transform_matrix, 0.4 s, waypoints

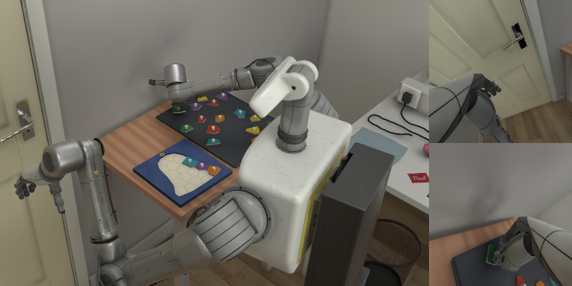R 722 -542 39, 0 0 -100, 35 -94 0, 1, tips 17 38 134, 17 64 136, 6 47 77, -11 44 69. L 635 225 224, 0 0 -100, -100 0 0, 104, tips 9 10 133, 25 -112 135, 6 -113 135, -11 -113 131. Base. Camera -297 971 1341, 38 -68 -63, -86 -51 3
right matrix: 0.939 0.345 0.000 0.722 0.345 -0.939 -0.002 -0.542 -0.001 0.002 -1.000 0.039; gripper: 0.001; thumb: 0.017 0.038 0.134; index: 0.017 0.064 0.136; middle: 0.006 0.047 0.077; ring: -0.011 0.044 0.069
left matrix: 0.000 -1.000 -0.003 0.635 -1.000 0.000 0.002 0.225 -0.002 0.003 -1.000 0.224; gripper: 0.104; thumb: 0.009 0.010 0.133; index: 0.025 -0.112 0.135; middle: 0.006 -0.113 0.135; ring: -0.011 -0.113 0.131
base: 0.000 0.000 0.000

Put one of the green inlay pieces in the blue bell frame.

right matrix: 0.817 0.577 0.001 0.698 0.577 -0.817 -0.004 -0.506 -0.001 0.004 -1.000 0.070; gripper: 0.000; thumb: 0.016 0.041 0.133; index: 0.017 0.062 0.135
left matrix: 0.000 -1.000 -0.002 0.635 -1.000 0.000 0.001 0.226 -0.001 0.002 -1.000 0.224
